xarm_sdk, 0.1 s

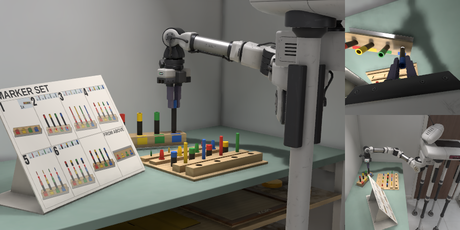R 835 -115 140, -1 1 -100, -1 -100 -1, 17. Base. Camera -597 1136 429, 74 -65 -17, -66 -76 1
arm.set_servo_cartesian([835.0, -115.1, 139.9, -179.3, 0.7, -0.4])
arm.set_gripper_position(132)
base.move(0.0, 0.0, 0.0)

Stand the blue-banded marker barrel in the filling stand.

arm.set_servo_cartesian([835.2, -115.3, 133.9, -179.3, 0.7, -0.4])
arm.set_gripper_position(1)
base.move(0.0, -0.1, 0.0)
